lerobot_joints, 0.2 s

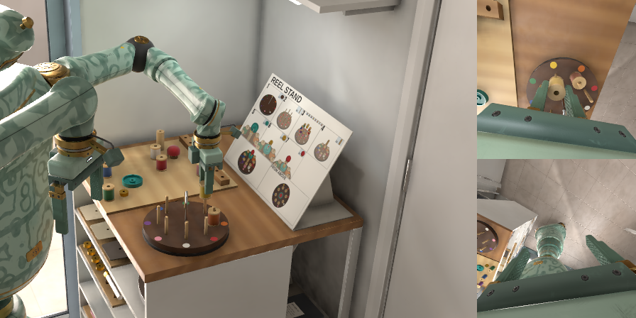R joints 130 43 -93 114 -101 121 -149, 375 -168 366, 0 0 -100, 0 -100 0, 110. L joints 101 80 -107 113 113 -93 102, 394 413 109, 1 0 -100, 64 -76 0, 31. Torso joints 352. Base. Camera 980 -1145 1086, -27 84 -47, 94 33 5
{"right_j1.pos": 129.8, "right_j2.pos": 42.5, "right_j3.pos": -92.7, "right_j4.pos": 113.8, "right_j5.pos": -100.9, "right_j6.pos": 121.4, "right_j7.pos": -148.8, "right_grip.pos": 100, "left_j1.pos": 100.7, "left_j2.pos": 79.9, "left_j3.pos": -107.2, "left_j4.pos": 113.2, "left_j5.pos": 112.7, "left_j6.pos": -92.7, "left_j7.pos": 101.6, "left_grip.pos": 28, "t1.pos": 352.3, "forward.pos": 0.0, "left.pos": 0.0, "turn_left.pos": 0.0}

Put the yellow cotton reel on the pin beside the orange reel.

{"right_j1.pos": 129.8, "right_j2.pos": 42.5, "right_j3.pos": -92.7, "right_j4.pos": 113.8, "right_j5.pos": -100.9, "right_j6.pos": 121.4, "right_j7.pos": -148.8, "right_grip.pos": 100, "left_j1.pos": 100.0, "left_j2.pos": 79.9, "left_j3.pos": -107.4, "left_j4.pos": 113.3, "left_j5.pos": 111.8, "left_j6.pos": -91.8, "left_j7.pos": 101.4, "left_grip.pos": 0, "t1.pos": 352.3, "forward.pos": 0.0, "left.pos": 0.0, "turn_left.pos": 0.0}
